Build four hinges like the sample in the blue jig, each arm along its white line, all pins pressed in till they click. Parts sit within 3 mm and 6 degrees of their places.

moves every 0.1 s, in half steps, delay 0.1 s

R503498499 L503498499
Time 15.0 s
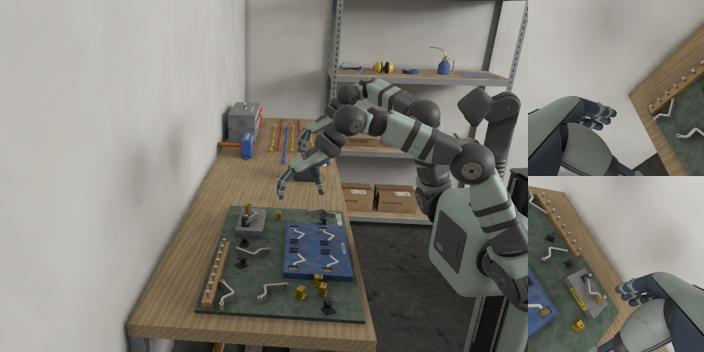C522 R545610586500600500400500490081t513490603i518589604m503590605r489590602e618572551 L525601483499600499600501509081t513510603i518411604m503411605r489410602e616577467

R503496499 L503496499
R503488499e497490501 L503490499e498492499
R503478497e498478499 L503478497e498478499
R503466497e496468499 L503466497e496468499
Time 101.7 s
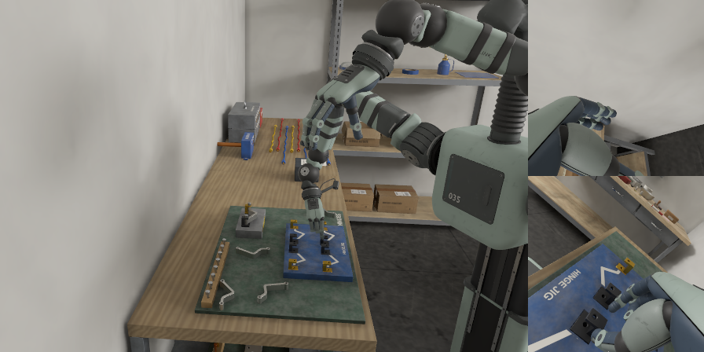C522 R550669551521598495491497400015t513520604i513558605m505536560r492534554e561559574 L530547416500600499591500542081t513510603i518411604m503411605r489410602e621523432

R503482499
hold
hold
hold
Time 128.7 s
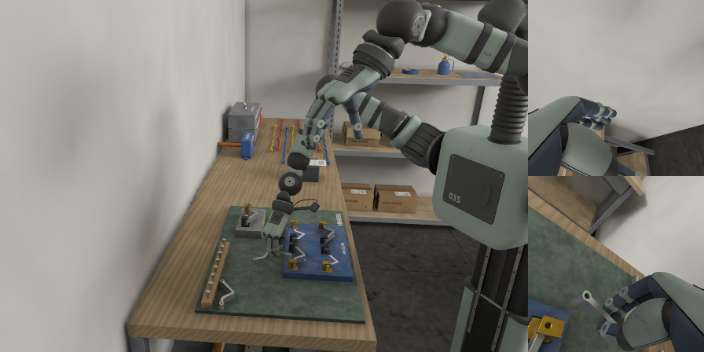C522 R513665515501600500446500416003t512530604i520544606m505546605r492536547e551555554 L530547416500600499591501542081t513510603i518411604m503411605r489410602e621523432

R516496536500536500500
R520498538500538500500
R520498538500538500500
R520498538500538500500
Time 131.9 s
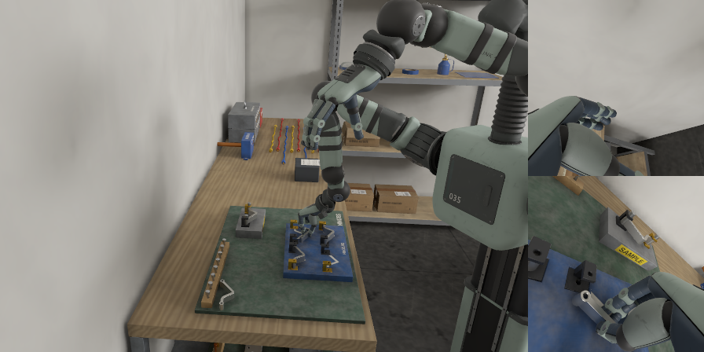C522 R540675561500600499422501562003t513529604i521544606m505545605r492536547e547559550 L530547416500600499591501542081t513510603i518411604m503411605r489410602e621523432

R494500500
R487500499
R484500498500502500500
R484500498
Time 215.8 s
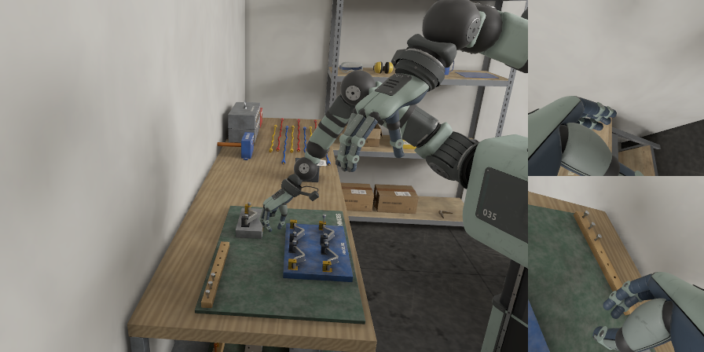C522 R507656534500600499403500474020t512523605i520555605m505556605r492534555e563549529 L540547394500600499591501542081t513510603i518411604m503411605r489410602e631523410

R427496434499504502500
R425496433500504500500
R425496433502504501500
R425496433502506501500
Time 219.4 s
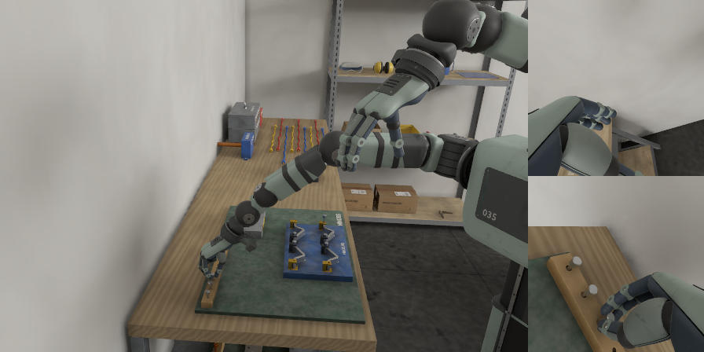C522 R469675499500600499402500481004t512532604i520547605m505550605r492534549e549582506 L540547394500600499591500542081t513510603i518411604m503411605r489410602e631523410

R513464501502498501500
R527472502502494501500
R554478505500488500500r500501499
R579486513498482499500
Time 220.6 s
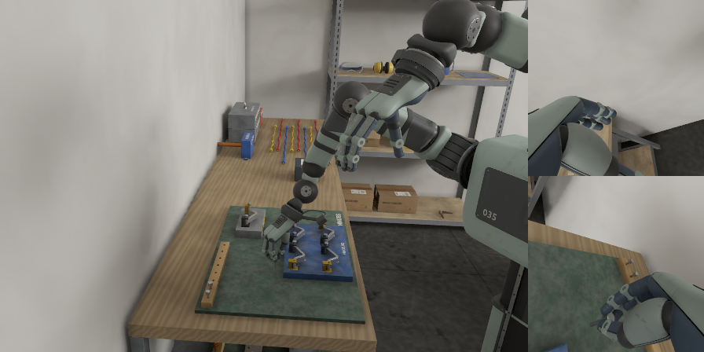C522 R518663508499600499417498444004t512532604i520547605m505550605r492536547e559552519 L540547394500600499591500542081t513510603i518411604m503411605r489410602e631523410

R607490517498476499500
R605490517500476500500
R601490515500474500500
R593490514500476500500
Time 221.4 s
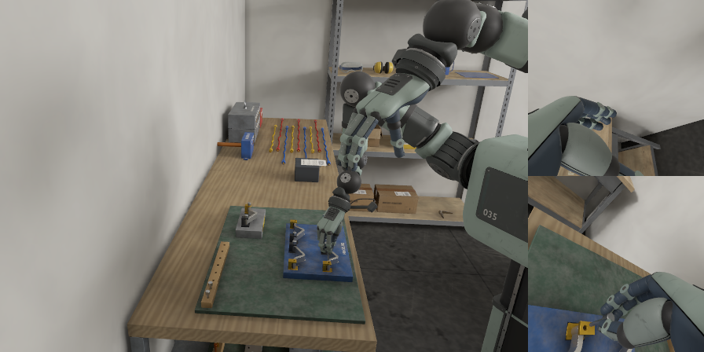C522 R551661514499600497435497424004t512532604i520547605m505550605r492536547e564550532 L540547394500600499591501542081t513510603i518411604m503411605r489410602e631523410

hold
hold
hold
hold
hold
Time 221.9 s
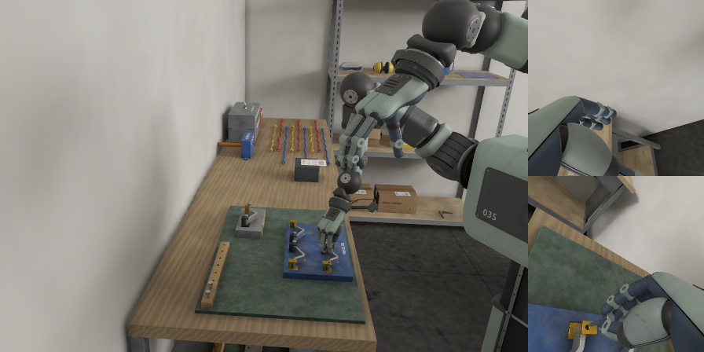C522 R551661514499600497435497424004t512532604i520547605m505550605r492536547e564550532 L540547394500600499591501542081t513510603i518411604m503411605r489410602e631523410

R502500501
hold
hold
hold
R504500500500498500500
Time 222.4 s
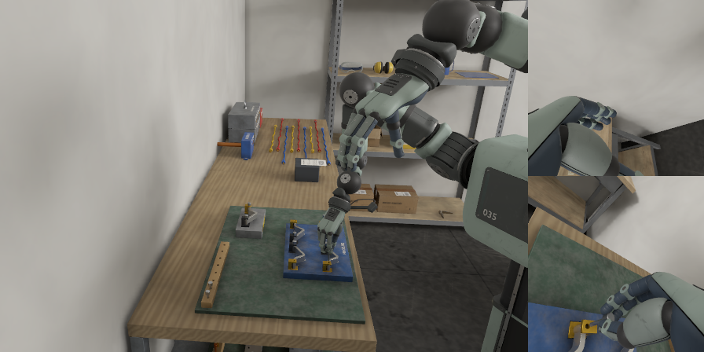C522 R551661514499600497435497424004t512532604i520547605m505550605r492536547e564550532 L540547394500600499591500542081t513510603i518411604m503411605r489410602e631523410

R504504500
R503506499
R503508499t499508497m500495497r500501500
R503508499
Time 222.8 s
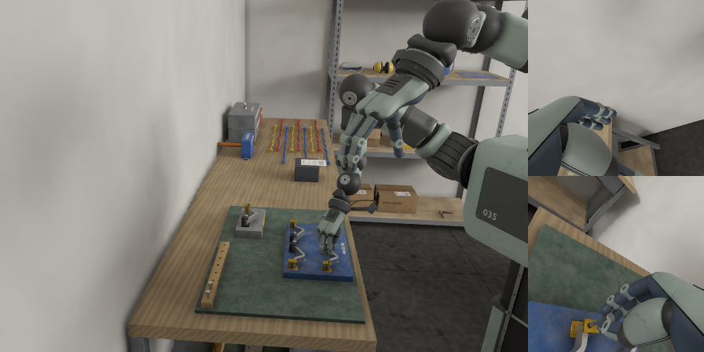C522 R551663514499600497436497423004t512532604i520547605m505549605r492536547e563552533 L540547394500600499591500542081t513510603i518411604m503411605r489410602e631523410

R503506499
hold
R503500499t501509497i499497499m500495498
hold
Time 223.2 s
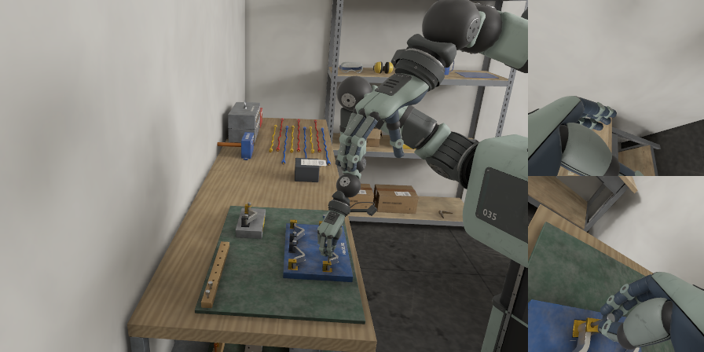C522 R551664514499600497436497423004t511532604i520547605m505549604r492537547e563553533 L540547394500600499591500542081t513510603i518411604m503411605r489410602e631523410

hold
R503502499t501507498i500497499m500496499
R503506499t500502500i500499500m500499500
Rt500499500i500501500m500500499
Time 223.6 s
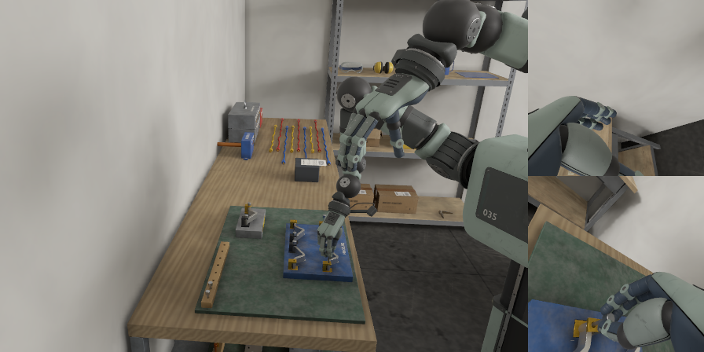C522 R551665514499600497436497423004t512532604i520547605m505550605r492537547e563553534 L540547394500600499591501542081t513510603i518411604m503411605r489410602e631523410

Rm500501500
Rt500499500i500501500
Ri500501500m500501500
Rt500497500i500503500m500503500
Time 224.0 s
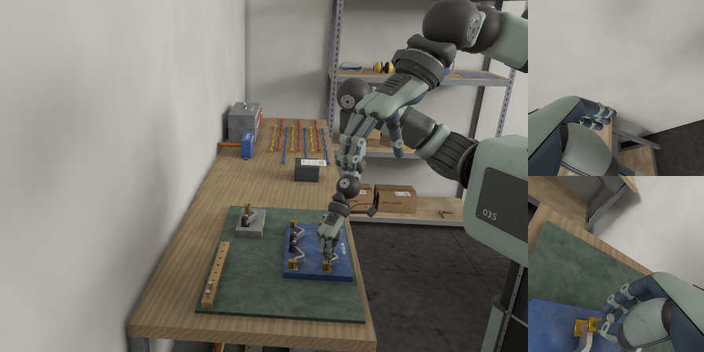C522 R551665514499600497436497423007t512530604i520549605m505551605r492537547e562554534 L540547394500600499591500542081t513510603i518411604m503411605r489410602e631523410

Rt500497500i500504500m500504500
Rt500496500m500503500r500500501
Ri500503500r500499504
Rt501498500r500499504
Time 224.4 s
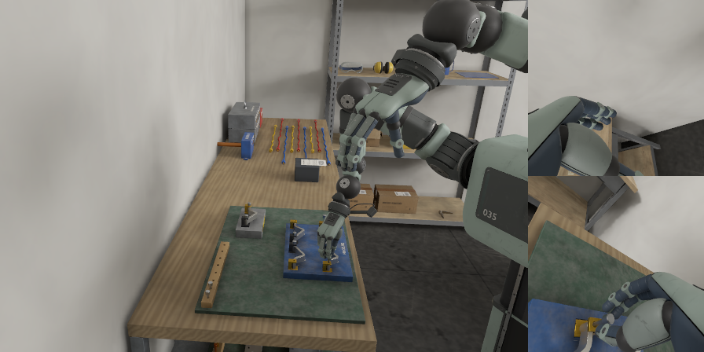C522 R551665514499600497436497423015t511526604i520552605m505555605r492536548e562554534 L540547394500600499591500542081t513510603i518411604m503411605r489410602e631523410

Rt501498500i500502500r500499504
R503484499t501498500i500502500m500501501r500499504
R501468498
R485458494r500499503
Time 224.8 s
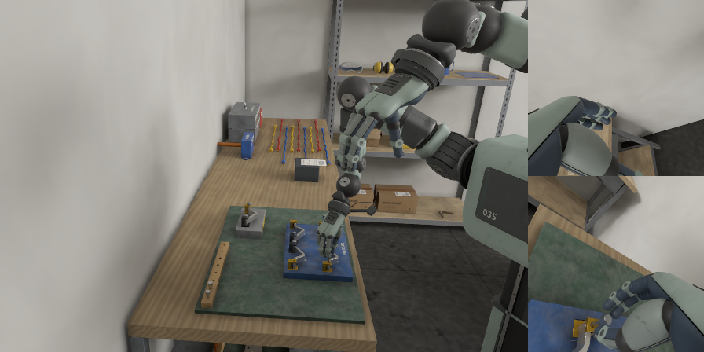C522 R551663514499600497436497423018t512524605i520555605m505555605r492535553e563553533 L540547394500600499591500542081t513510603i518411604m503411605r489410602e631523410

R466458489500504500500t500499500
R437472480502508501500
R414488474503512499500
R402498471501512498500
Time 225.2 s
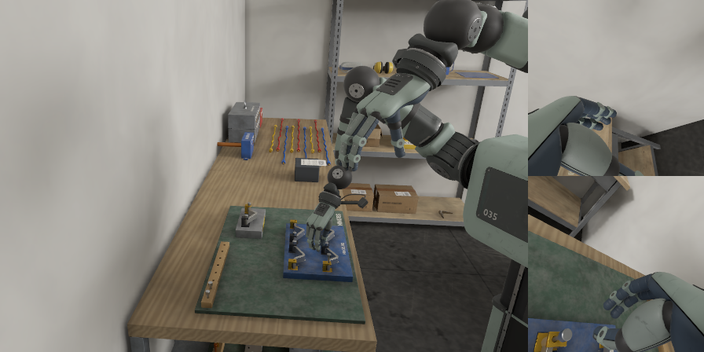C522 R541656511499600498433498426020t512523604i520555605m505556606r492534555e565545526 L540547394500600499591501542081t513510603i518411604m503411605r489410602e631523410

R399498472500512500500
R401498473500514500500
R402496471499514502500
R403496469501512503500
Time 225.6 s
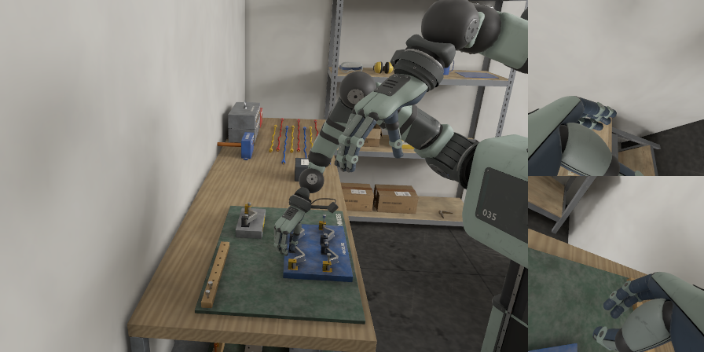C522 R515657504500600498426498433020t512523604i520555605m505556606r492534555e560548516 L540547394500600499591501542081t513510603i518411604m503411605r489410602e631523410

R402496471502512501500
R398496470500514500500
R400496470500514500500
R401496473502512501500
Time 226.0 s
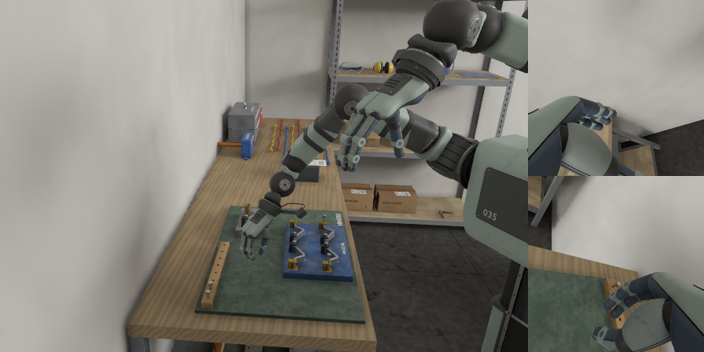C522 R496657498500600498420499440020t512523604i520555605m505556606r492534555e557554512 L540547394500600499591501542081t513510603i518411604m503411605r489410602e631523410

R403500474501512503500
R409512474499512502500
R421528478500510500500
R446542486501508503500
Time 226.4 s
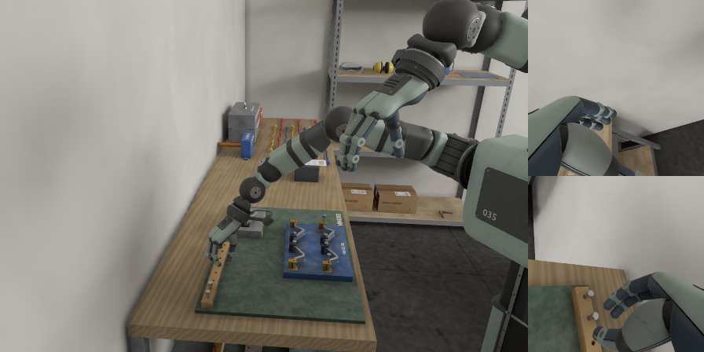C522 R475659492501600499415500447020t512523604i520555605m505556606r492534555e552567509 L540547394500600499591501542081t513510603i518411604m503411605r489410602e631523410

R471550493
R491542496499502502500
R500528500
R504510500
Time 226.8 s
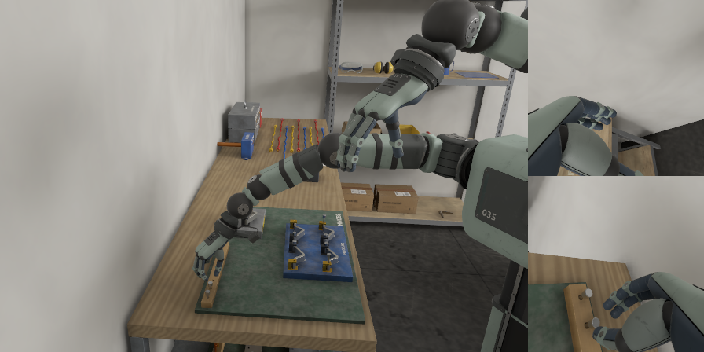C522 R468669490501600499414500449020t512523604i520555605m505556606r492534555e549584508 L540547394500600499591500542081t513510603i518411604m503411605r489410602e631523410

hold
hold
hold
hold
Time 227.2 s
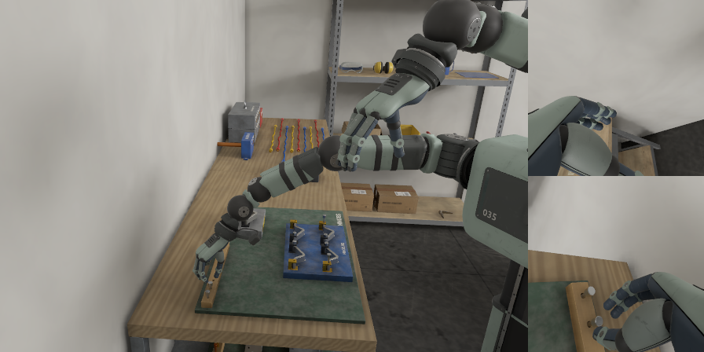C522 R468670490500600499414499449020t512523604i520555605m505556606r492534555e549586509 L540547394500600499591500542081t513510603i518411604m503411605r489410602e631523410

hold
R505496498
hold
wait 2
R505506498
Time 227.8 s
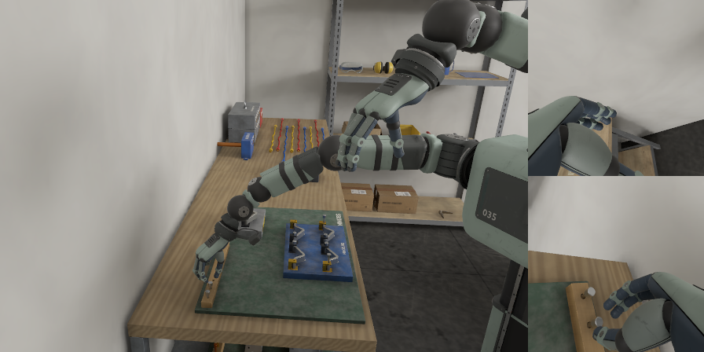C522 R468670490500600499414499449020t512523604i520555605m505556606r492534555e549586508 L540547394500600499591500542081t513510603i518411604m503411605r489410602e631523410

R505514498502500501500t500502500i500499500m500498500
R504518500t500505500i500496500m500494500
R504516500
R504508500t500505500i500495500m500494500
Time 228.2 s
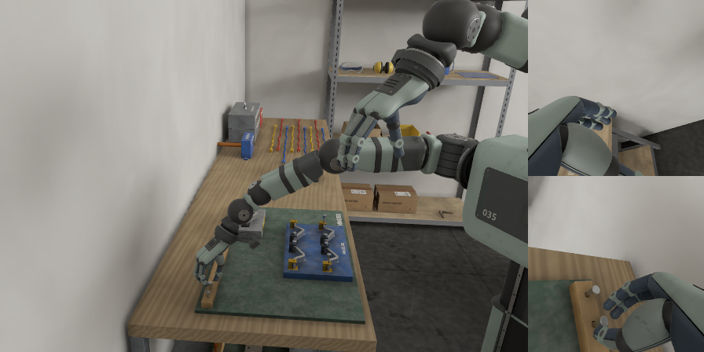C522 R468673490500600499414500449017t512525605i520554605m505554606r492534555e549589508 L540547394500600499591501542081t513510603i518411604m503411605r489410602e631523410

R504502500t500505500i500495500m500496500
Rt500503500i500497500m500499499
Rt500504498i499499499m500498498
Rt501507497i499498499m500496498r500500497
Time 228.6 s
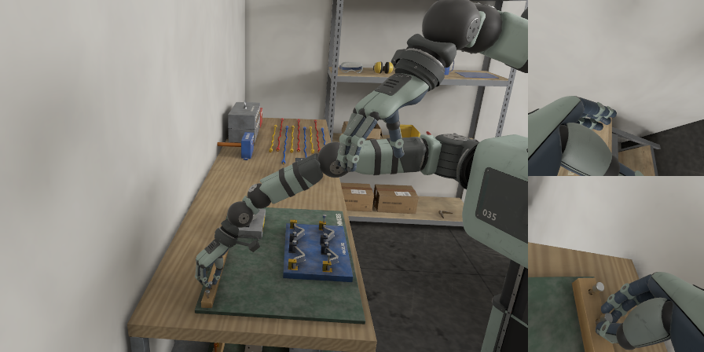C522 R468675490500600499414500449007t513529605i520549605m505549606r492534555e549590508 L540547394500600499591500542081t513510603i518411604m503411605r489410602e631523410

hold
Ri499496499
Rr500500498
Rr500500498
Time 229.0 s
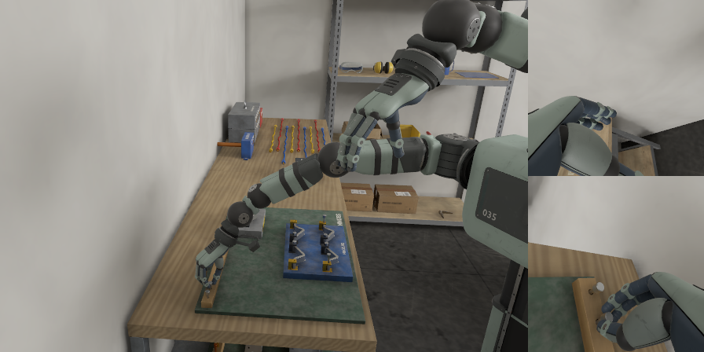C522 R468675490500600499414500449005t513531604i520550605m505548605r492534553e549590508 L540547394500600499591500542081t513510603i518411604m503411605r489410602e631523410

Rt500507498r500500498
R504494500r500500498
R505482498m500496499r500500498
R506466500r500500498
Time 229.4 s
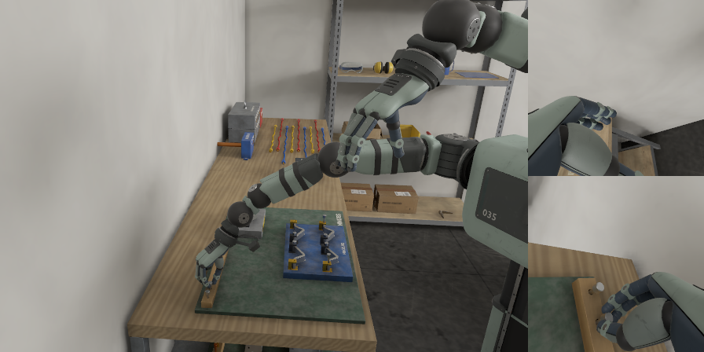C522 R468674490500600499414500449005t513531604i519549605m505547605r492534550e549589508 L540547394500600499591500542081t513510603i518411604m503411605r489410602e631523410

R514452509r500501498
R524448522i500496498m499496498
R539462545t500508497
R552482565
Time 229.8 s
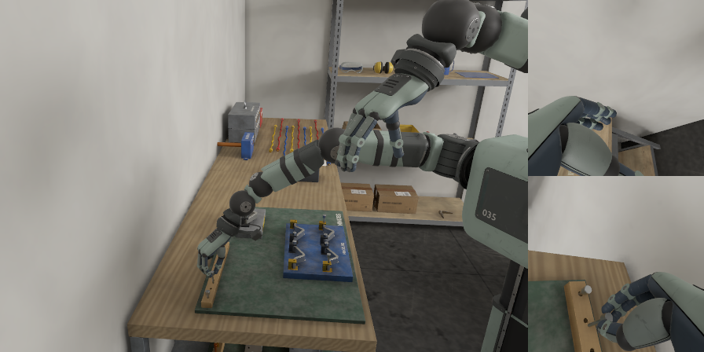C522 R471665494500600499414499449005t513531604i520549605m505547605r492535548e550575510 L540547394500600499591500542081t513510603i518411604m503411605r489410602e631523410

R561492577t500509497i499496499r499501499
R563494582i499495499
R565494583
R566494581497500501500m500496498
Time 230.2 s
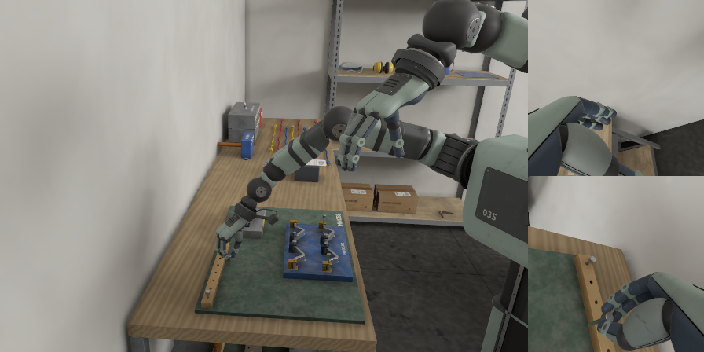C522 R482663509500600499414499449004t513532603i520549605m505547605r491536547e552568517 L540547394500600499591500542081t513510603i518411604m503411605r489410602e631523410

R566496581
R565496583
R563494582
R563494582
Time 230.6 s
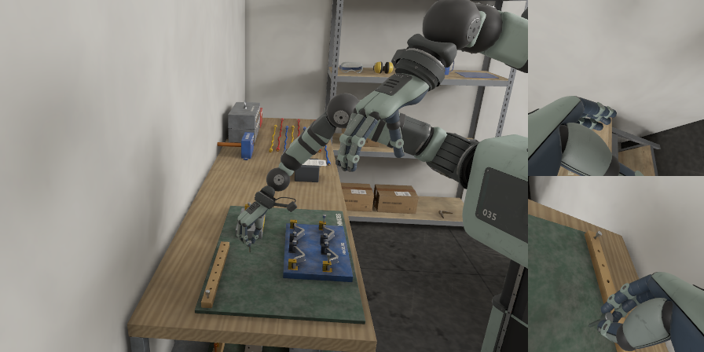C522 R495662527499600498414498450004t512531604i520549605m505547605r491536547e556562528 L540547394500600499591500542081t513510603i518411604m503411605r489410602e631523410

R563494582
R565494583
R567496583
R565496583497500501500
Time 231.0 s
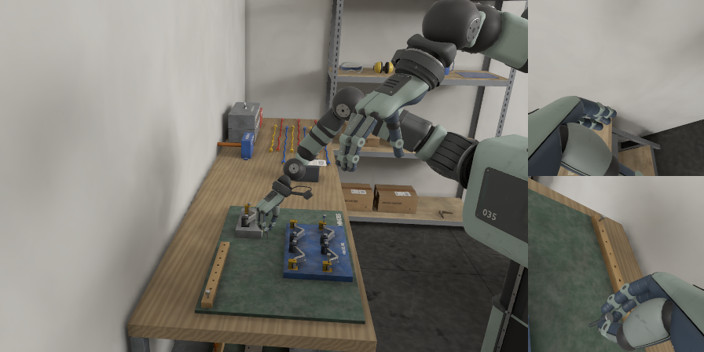C522 R508661546499600498414498450004t512531604i520549605m505547605r491536547e562560539 L540547394500600499591500542081t513510603i518411604m503411605r489410602e631523410

R563494582
R563494582
R561494577
R558496573
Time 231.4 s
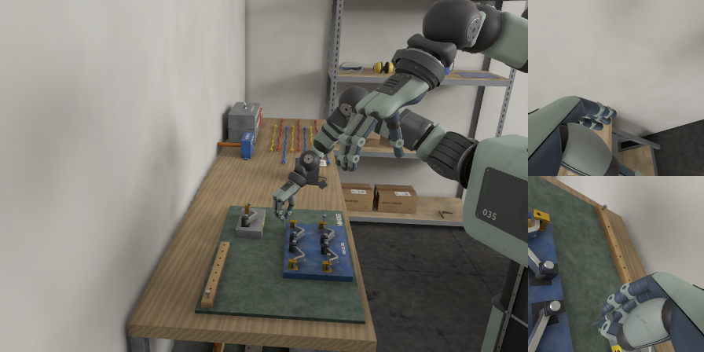C522 R523660567498600497414497450004t512531604i520549605m505547605r491536547e570563553 L540547394500600499591500542081t513510603i518411604m503411605r489410602e631523410

R545500556
R528504534
R512502513
R506500502
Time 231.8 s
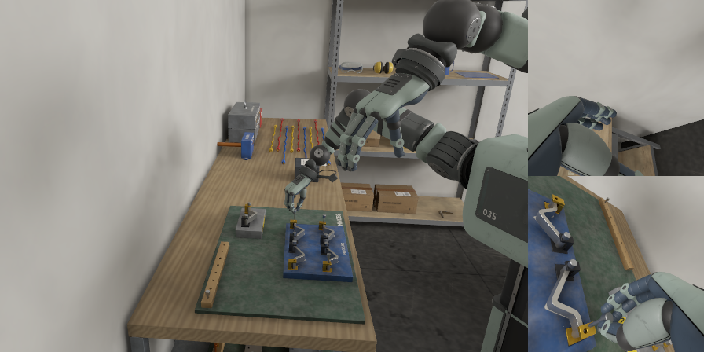C522 R531661577498600497414497450004t512531604i520549605m505547605r491536547e573566558 L540547394500600499591501542081t513510603i518411604m503411605r489410602e631523410

hold
hold
hold
Ri499494498m500497499
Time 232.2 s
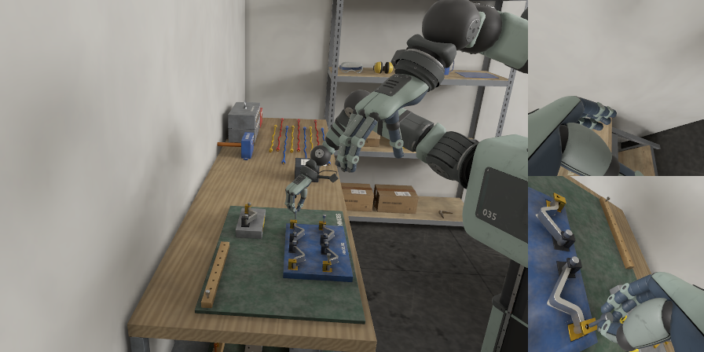C522 R531661577498600497414497450004t512531604i520549605m505547605r491536547e573566558 L540547394500600499591500542081t513510603i518411604m503411605r489410602e631523410

R502498501499500502500
hold
hold
hold
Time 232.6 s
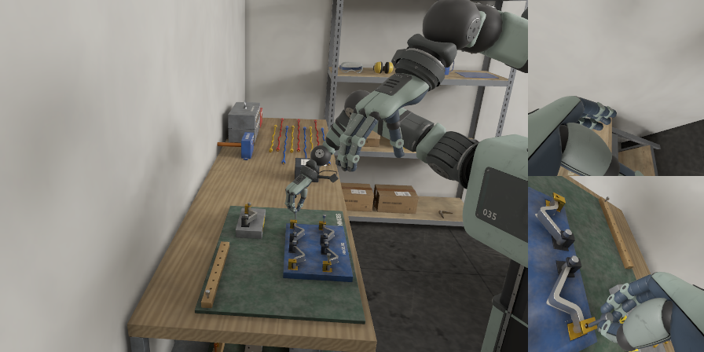C522 R531661578498600497414496450004t512531604i520548605m505547605r491536547e573566558 L540547394500600499591501542081t513510603i518411604m503411605r489410602e631523410

R501500498
R501504498499500502500
R503506499
R504508500
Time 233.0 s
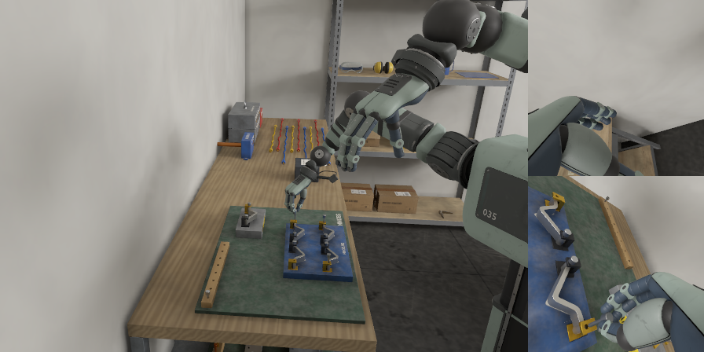C522 R530662577497600497414496450004t512531604i520548605m505547605r491536547e573567559 L540547394500600499591500542081t513510603i518411604m503411605r489410602e631523410

R503508499
R503506499
hold
hold
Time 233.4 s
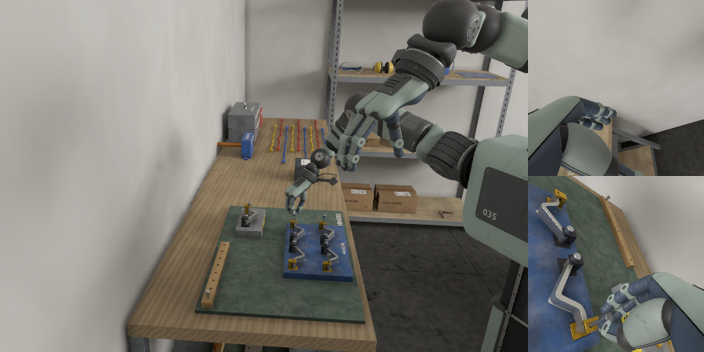C522 R531664578497600497414496450004t512531604i520548605m505547605r491536547e574569559 L540547394500600499591501542081t513510603i518411604m503411605r489410602e631523410

hold
R503502499t501504499i499497499m500498499
R503506499t500501500i500499500m500499500
Rt500499500i500501500m500501500
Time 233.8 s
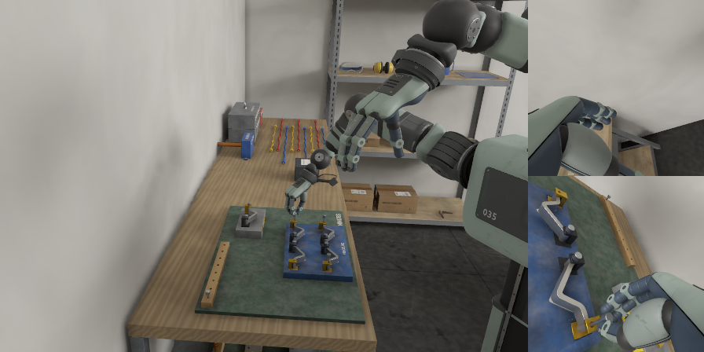C522 R531664578497600497414496450004t512531604i520548605m505547605r491536547e574569560 L540547394500600499591500542081t513510603i518411604m503411605r489410602e631523410

Ri500501500
Rt500499500i500501500m500502500
Ri500502500m500502500
Rt500497500i500504500m500504500
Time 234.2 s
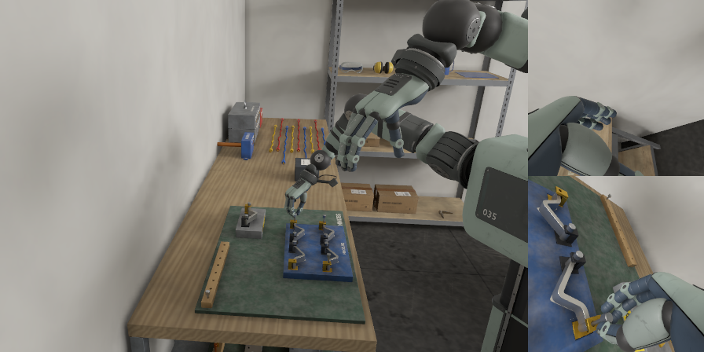C522 R531665578497600497414496450008t512529604i521550605m505549605r491536547e574569560 L540547394500600499591501542081t513510603i518411604m503411605r489410602e631523410

hold
Ri500502500m500504500r500499503
Rt500498500r501498505
Rt501498500r501498506
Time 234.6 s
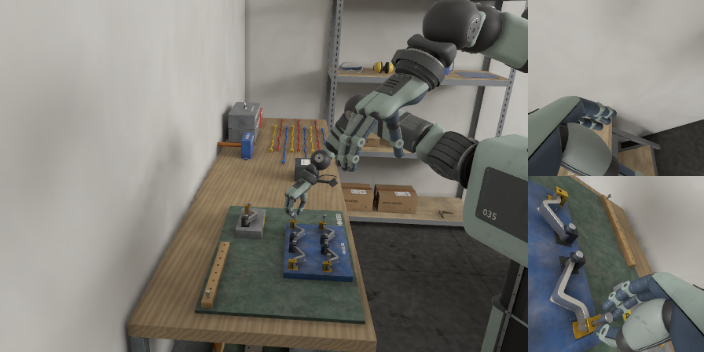C522 R531665578497600497414496450014t512527604i521553605m505553605r491535548e574569560 L540547394500600499591500542081t513510603i518411604m503411605r489410602e631523410

R503496497t501497500i499501500m500502500r500499505
R503484497i499502500r500500504
R500470496
R492460482
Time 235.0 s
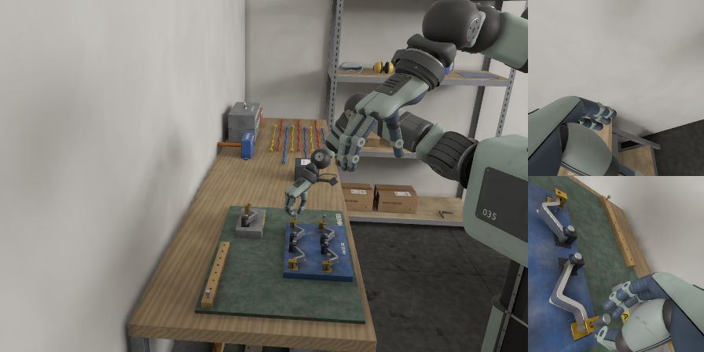C522 R530663577497600497414496450018t513524604i520555605m505555605r492534555e574568559 L540547394500600499591500542081t513510603i518411604m503411605r489410602e631523410

R481460465
R468474445t500499501
R453488426
R448496418
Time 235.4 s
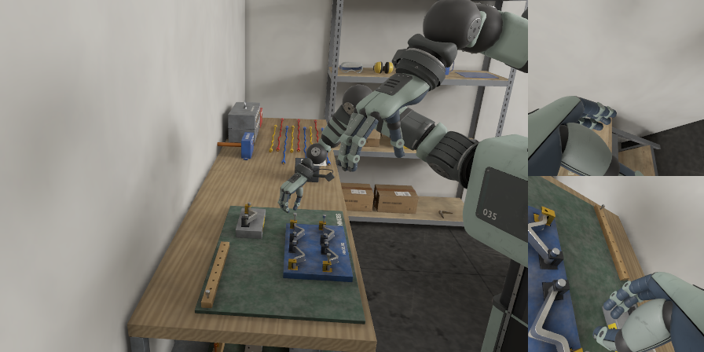C522 R524657568497600497414496450020t513523604i520555605m505555605r492534555e570562553 L540547394500600499591501542081t513510603i518411604m503411605r489410602e631523410

R447498415503498499500
R447496414
R447496414
R447496415
